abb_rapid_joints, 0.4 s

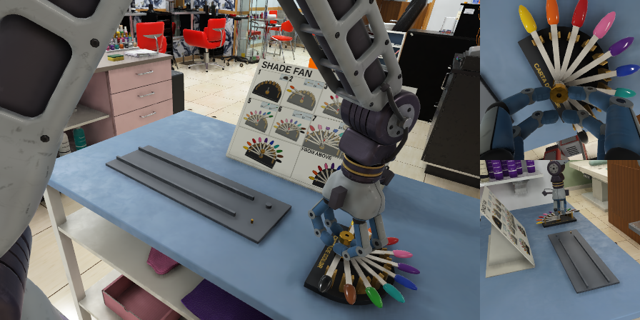R joints 33 25 111 0 43 80, 725 -271 50, 0 0 -100, -39 -92 0, 21, tips 18 -19 131, 18 18 131, -18 10 128, -18 -10 128. Torso joints 361. Base. Camera 267 -325 437, 76 45 -48, 54 -84 6
MoveAbsJ [32.5,25.3,111.3,0.3,43.4,80.3], vmax, fine, tool0;
g_MoveTo 20.6;
Set_thumb [18.4,-19.1,130.7];
Set_index [18.4,17.5,130.6];
Set_middle [-18.4,10.1,127.5];
Set_ring [-18.4,-10.0,127.6];
Set_torso [361.2];
Set_base [0.0,0.0,0.0];

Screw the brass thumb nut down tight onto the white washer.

MoveAbsJ [30.7,25.9,110.4,0.0,43.6,138.5], vmax, fine, tool0;
g_MoveTo 5.8;
Set_thumb [18.4,-15.9,129.6];
Set_index [18.4,13.6,128.6];
Set_middle [-18.4,12.6,129.4];
Set_ring [-18.4,-12.2,129.4];
